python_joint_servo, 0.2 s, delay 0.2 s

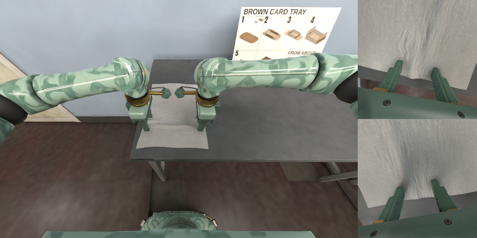R joints 111 28 -98 109 119 -98 22, 498 -83 13, 0 1 -100, 100 -2 0, 50. L joints 98 35 -83 112 120 -115 23, 500 121 13, 0 0 -100, -100 3 0, 52. Torso joints 141. Base. Head 0 54. Camera 235 0 400, 58 0 -81, 0 -100 0
right.servo_j([1.935, 0.490, -1.715, 1.911, 2.076, -1.715, 0.391])
right.gripper.move(0.050)
left.servo_j([1.714, 0.603, -1.454, 1.960, 2.088, -2.004, 0.405])
left.gripper.move(0.052)
torso.move(0.141)
base.move(0.000, 0.000, 0.000)
head.move(-0.001, 0.949)

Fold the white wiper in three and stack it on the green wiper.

right.servo_j([1.927, 0.491, -1.718, 1.911, 2.065, -1.710, 0.388])
right.gripper.move(0.048)
left.servo_j([1.707, 0.602, -1.455, 1.957, 2.081, -2.001, 0.400])
left.gripper.move(0.045)
